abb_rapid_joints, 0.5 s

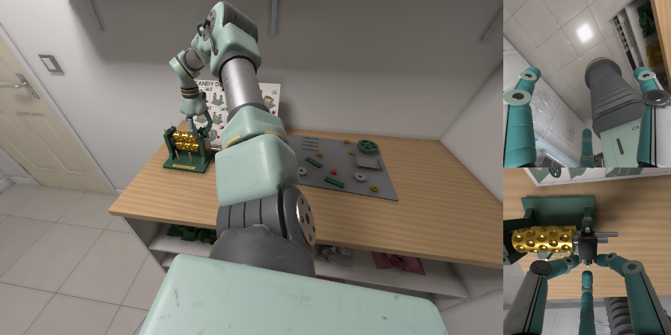R joints -30 123 -21 65 -54 72 -25, 360 -702 163, 0 -1 -100, -85 52 -1, 23, tips 0 -20 147, 19 12 146, -14 8 144. L joints 129 10 -94 75 -99 129 -69, 452 10 433, 0 0 -100, 0 -100 0, 142, tips 0 82 147, 71 -41 147, -71 -41 147. Torso joints 398. Base. Head -80 42. Camera 40 -86 580, 13 -73 -67, -98 -18 0
T_ROB_R: MoveAbsJ [-30.3,122.7,-21.1,65.3,-54.4,72.3,-25.1], vmax, fine, tool0;
T_ROB_R: g_MoveTo 23.1;
T_ROB_R: Set_thumb [0.0,-20.2,146.5];
T_ROB_R: Set_index [19.1,11.5,146.5];
T_ROB_R: Set_middle [-13.9,8.2,144.3];
T_ROB_L: MoveAbsJ [129.3,10.2,-93.8,74.9,-99.3,128.8,-68.5], vmax, fine, tool0;
T_ROB_L: g_MoveTo 142.1;
T_ROB_L: Set_thumb [0.0,82.0,146.6];
T_ROB_L: Set_index [71.1,-41.0,146.5];
T_ROB_L: Set_middle [-71.1,-41.0,146.5];
Set_torso [398.3];
Set_base [0.0,0.0,0.0];
Set_head [-79.9,42.1];

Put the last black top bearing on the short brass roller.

T_ROB_R: MoveAbsJ [-32.0,122.2,-20.1,65.1,-54.5,71.6,-25.2], vmax, fine, tool0;
T_ROB_R: g_MoveTo 8.3;
T_ROB_R: Set_thumb [0.0,-16.1,145.0];
T_ROB_R: Set_index [15.2,6.7,144.4];
T_ROB_R: Set_middle [-14.2,8.3,144.3];
T_ROB_L: MoveAbsJ [129.3,10.2,-93.8,75.0,-99.3,128.8,-68.5], vmax, fine, tool0;
Set_base [-0.2,0.1,0.0];
Set_head [-79.8,42.1];
